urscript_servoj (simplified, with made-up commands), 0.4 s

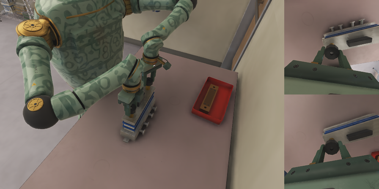R joints 81 36 -78 116 123 -122 -69, 403 -130 177, 0 0 -100, -16 99 0, 42. L joints 107 22 -107 118 120 -88 106, 357 53 179, 0 0 -100, -22 -97 0, 42. Torso joints 380. Base. Camera 705 -496 752, -40 57 -72, 79 61 5
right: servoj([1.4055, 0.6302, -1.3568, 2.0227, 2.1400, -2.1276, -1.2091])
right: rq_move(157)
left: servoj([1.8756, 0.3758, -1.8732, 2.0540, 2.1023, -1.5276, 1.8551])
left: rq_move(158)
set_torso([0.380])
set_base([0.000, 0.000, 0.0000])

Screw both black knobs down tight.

right: servoj([1.5178, 0.6477, -1.4915, 2.0258, 2.1093, -1.9699, -0.3884])
right: rq_move(180)
left: servoj([1.7500, 0.4039, -1.7500, 2.0545, 2.0849, -1.6758, 1.0236])
left: rq_move(181)
set_torso([0.382])
set_base([0.000, 0.000, 0.0005])
